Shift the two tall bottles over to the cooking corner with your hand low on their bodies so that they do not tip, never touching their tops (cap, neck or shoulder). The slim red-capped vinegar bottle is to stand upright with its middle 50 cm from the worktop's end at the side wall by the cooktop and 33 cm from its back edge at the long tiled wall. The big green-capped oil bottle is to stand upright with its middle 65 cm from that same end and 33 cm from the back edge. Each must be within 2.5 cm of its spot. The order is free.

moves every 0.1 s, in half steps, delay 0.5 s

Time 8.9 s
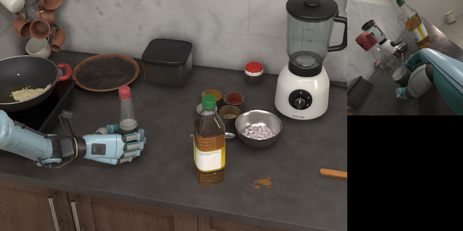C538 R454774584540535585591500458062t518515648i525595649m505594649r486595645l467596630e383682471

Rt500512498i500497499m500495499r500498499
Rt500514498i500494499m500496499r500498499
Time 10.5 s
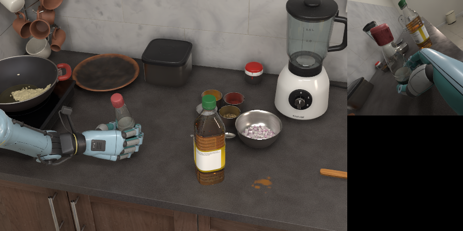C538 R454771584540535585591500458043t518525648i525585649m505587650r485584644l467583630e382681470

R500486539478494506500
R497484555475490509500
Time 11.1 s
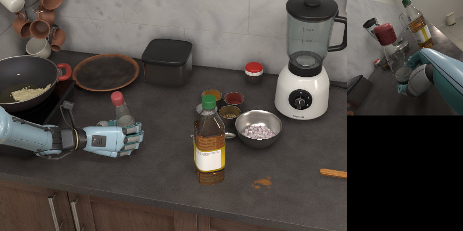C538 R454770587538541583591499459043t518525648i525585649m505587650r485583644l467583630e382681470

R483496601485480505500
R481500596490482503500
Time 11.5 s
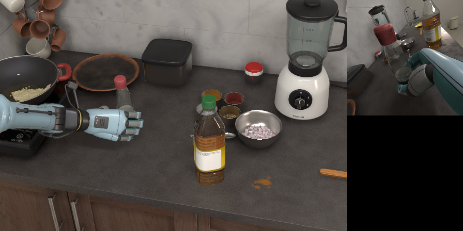C538 R453769598530557577594498465043t518525648i525585649m505587650r485583644l467583630e383681473

R484508562500490500500
R490512541
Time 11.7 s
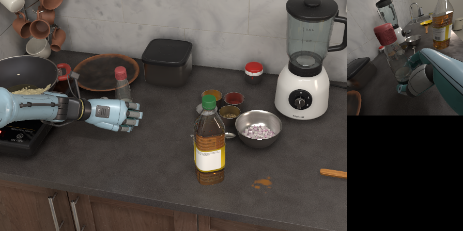C538 R451769607524562574596497471043t518525648i525585649m505587650r485583644l467583630e384683478

R494516526
R497518512
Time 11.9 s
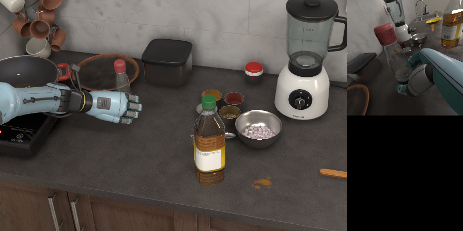C538 R450769615520565574597498476043t518525648i525585649m505587650r485583644l467583630e385685483

R498518506
R499512502501498498500
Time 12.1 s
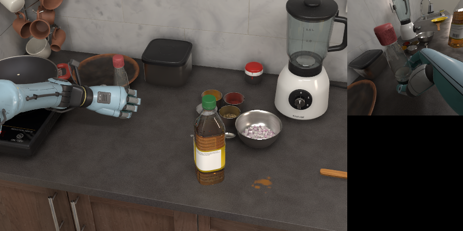C538 R448770622516565574598497481043t518525648i525585649m505587650r485583644l467583630e385687488

hold
hold
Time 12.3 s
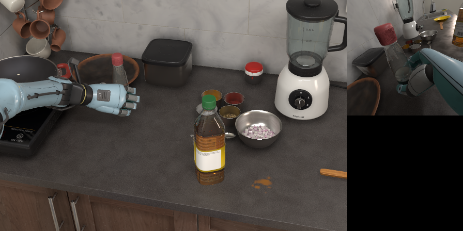C538 R447771626515565574598498482043t518525648i525585649m505587650r485583644l467583630e385689491

hold
R499504497t500509498i499496499m500495498
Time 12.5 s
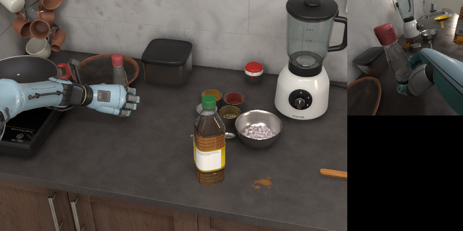C538 R447772627515565574598498482043t518525648i525585649m505587650r485583644l467583630e386690492

R500504496t500503500i500499500m500498500
Rt500499500i500501500m500501500
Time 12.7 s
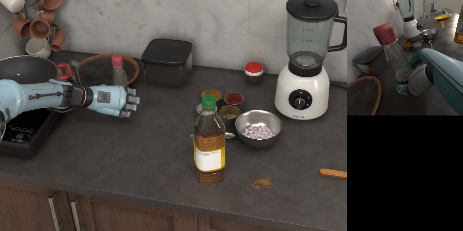C538 R446773627515565575598497482043t518525648i525585649m505587650r485583644l467583630e386690493

Rr500501500l500501500
Rt499500500i500501500m500501500r500502500l500502500
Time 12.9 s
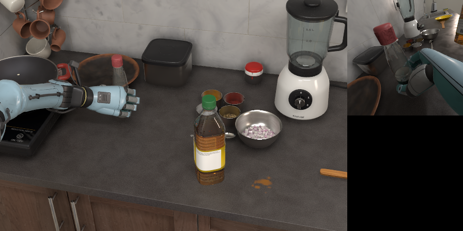C538 R446773627515565575598497483043t518524648i525585649m505587650r485583644l467583630e386690493

Rt499500500i500501500m500501500
Rt499498500i500503500m500503500r500504500l500504500
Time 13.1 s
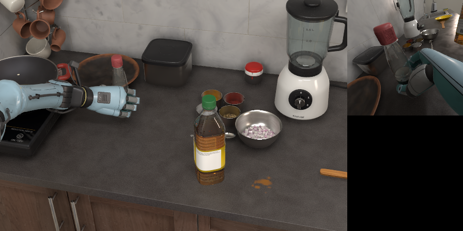C538 R446773627515565575598497483044t518524648i525585649m505587649r485583644l467583630e386690493

R499498497t499494500i500507500m500506500r500508500l500508500
R497496481t499491499i500509500m500508499r500511500l500514500
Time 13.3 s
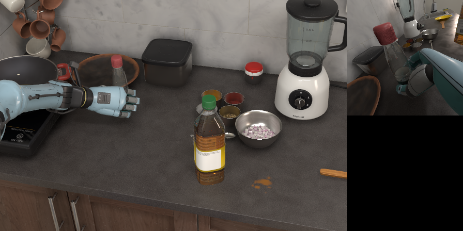C538 R446773627515565575598497483046t519523648i525586649m505588650r485583644l467583630e386690493

R495492459500502500500t500500499i499500500m500499500r500502500l500506500
R498490430502506501500t500501500i500501500m500500499r500502501l500504499
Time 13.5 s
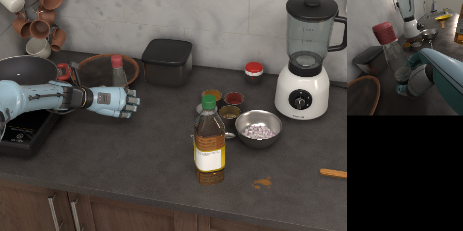C538 R446774627515565575598497483048t519522648i525587649m505589650r485585644l467584630e386690493

R506488405504510500500t500500501i500502500m500501500r500502501l500503499
R519488387508514497500t500494500i500507500m500507500r500507500l500507500
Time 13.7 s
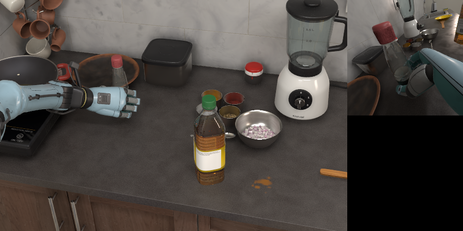C538 R446774627515565575598497483050t518521648i525588649m505590650r485587644l467586630e386690493

R531492379509518495500t500499500i500501500m500501500r500501500l500501500
R543492377510522496500t500498500i500502500m500502500r500503500l500502500
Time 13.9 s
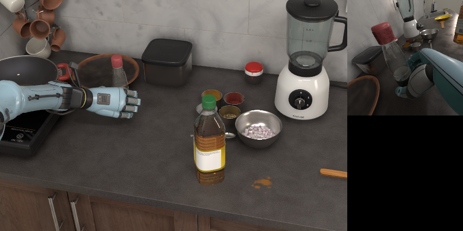C538 R446774626515565575598497483059t518517648i526593649m505594649r485593644l467593631e386690492

R548494379510526496500t500499500i500501500m500501500
R555492380510528496500t500495500i500506500m500505500r500506500l500506500
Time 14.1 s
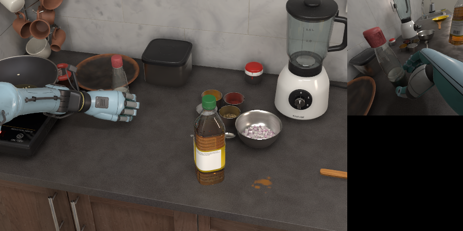C538 R446773619517564575598497481057t518518648i525593649m505593649r485594645l467596630e385687488

R554494382511528494500t500499500i500501500m500501500r500501500l500501500
R556492382511526494500t500496500i500503500m500503500r500503500l500503500
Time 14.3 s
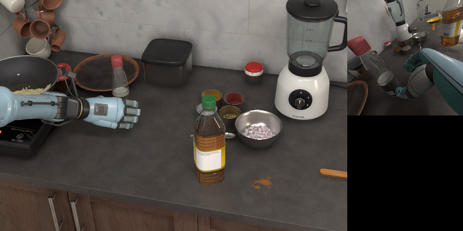C538 R448772609521562576597497476065t518514648i525597649m505598649r485598645l467601630e384684482

R558494383511526494500t500498500i500501500r500501500l500501500
R559492384510526496500t500495500i500505500m500505500r500505500l500504499
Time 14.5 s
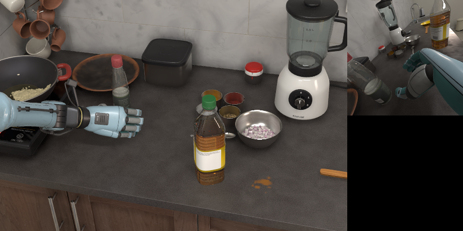C538 R452771598526559576595496470065t518514648i525597649m505597649r485598645l467600630e383682475

R561494385510526496500t500499500i500501500m500501500r500501500l501500500
R565492386510526496500t500496500i500504500m500504500r500504500l501501500
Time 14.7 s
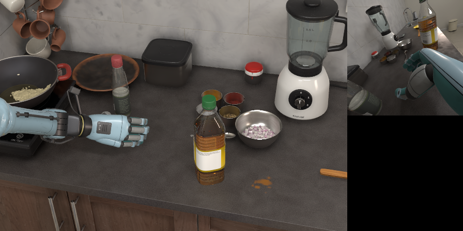C538 R457770588533556576593496462070t518512648i525600649m505600649r485601645l467604630e383680470

R566494389510524496500t500498500i500502500m500502500r500501500l500501500
R569494392511524494500t500495500i500505500m500505500r500505500l500504499
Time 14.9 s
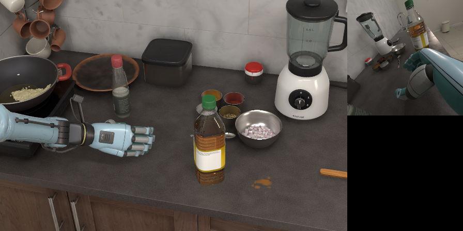C538 R462769578540553575589496456072t518511648i525601649m505601649r485602645l467605630e383679465

R573494393510524496500t500498500i500502500m500502500r500502500l500502499
R574494400510522496500t500496500i500504500m500504500r500504500l500504498
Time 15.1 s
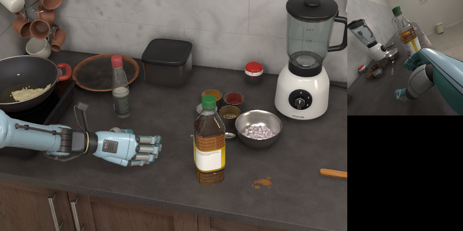C538 R468769567546550574586496449077t518508648i525603649m505603649r485604645l467606630e383678460

R571494410509522495500t500493500i500506500m500506500r500506500l500506498e512494486
R557496428506518496500t500490500i500509500m500509500r500509500e514494493
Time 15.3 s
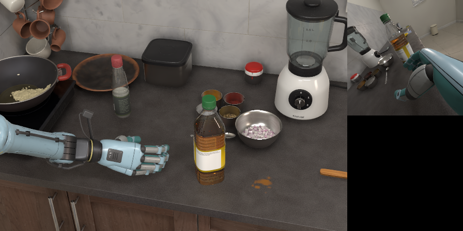C538 R474768557552547572582497443080t517507648i525604649m505605649r485605645l468607630e383677456

R542496448505514498500t500489500i500510500m500511500r500511500l500508497
R525498471t500492500i499505501m500508500r500508500l499508496
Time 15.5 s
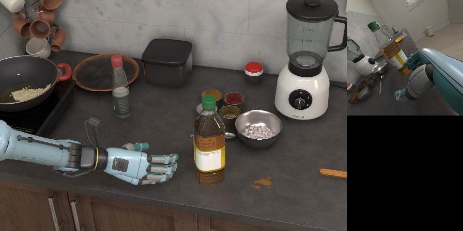C538 R480767548557543570578498438084t517505648i525607649m505607649r485608645l467609629e383677453

R512498487i500504500l499508496
hold
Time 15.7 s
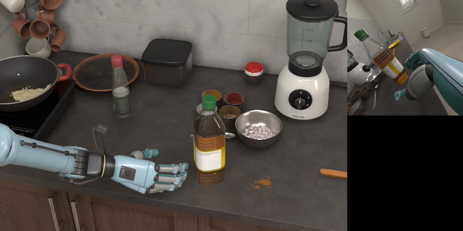C538 R487766539562541567574499433088t517503648i525609649m504609649r485609645l468607629e384677450

Rl500502499
hold
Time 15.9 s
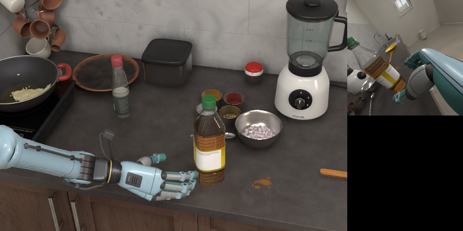C538 R492766533565539565571500429102t517496648i525615649m504615649r485616645l468612628e385676449

hold
R511504511
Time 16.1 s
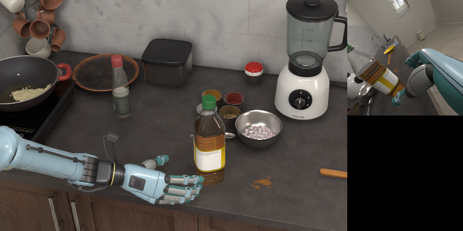C538 R494766531567538564569500428112t517490648i525620650m504621649r485621645l467617625e386676449

R523508522t501503500i500499500m500499500l500501500
R539516537t501506500i500496500m500495500r500496499l500498501
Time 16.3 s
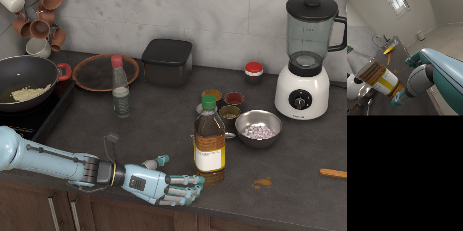C538 R494766530567538564569500427114t517490648i525621649m504621649r485622645l467621623e386676449

R550520546t500506500l500495502
R556522553i500496500m500495500r500496500l500497502
R558522554501500498500t500503501i500499500m500499500r500497500l499499500
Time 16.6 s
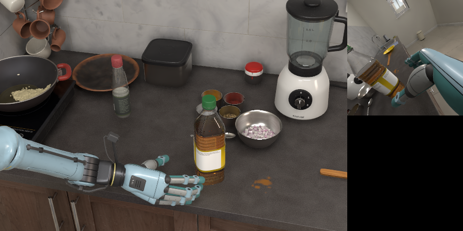C538 R494766530567538564569500427114t517490648i525621649m504621649r485622645l467621623e386676449

R550520548t500509501i500496501m500498500
R542518540t500502500i500499500
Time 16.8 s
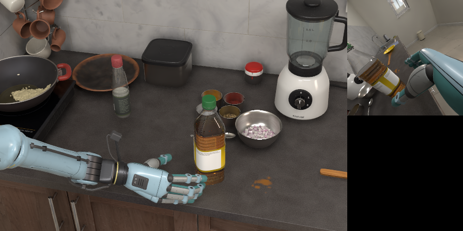C538 R496767533567538564569500427111t518492648i525620650m504621649r485622645l467622623e387676451

R533514530t500503500i500496500m500495500r500496500l500497502
R527512524t500504499i500494499m500492500r500493500l500494503
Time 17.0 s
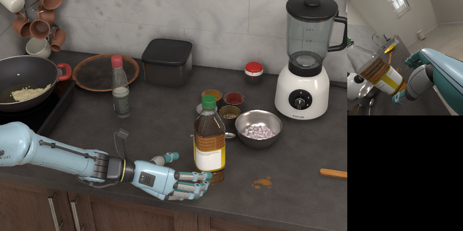C538 R501768537567538564569500427103t518496648i525617649m504617649r485618644l468615626e391678455

R517506516t500508500i500491500m500490500r500490500l501491504
Rt500510500i500491500m500489500r500490500
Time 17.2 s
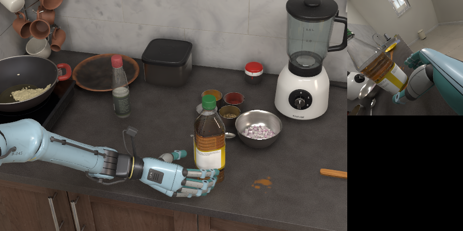C538 R506770542567538564569500427100t518498648i525616650m504615649r485616645l467615626e395680460

Rt500497500i500490500m500489500r500489500l500493501
Rt500499500i500501500m501500500r500496500
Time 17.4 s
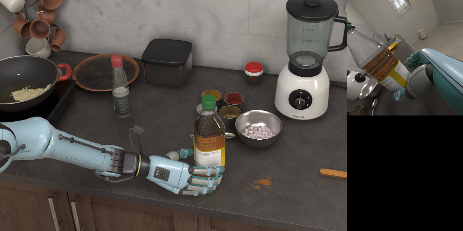C538 R509772545567537564569500427095t518501649i525614650m504614649r485615644l467615626e398682465

Rt500511500i500498500m500500499
Rt501525499i500494500m500499499
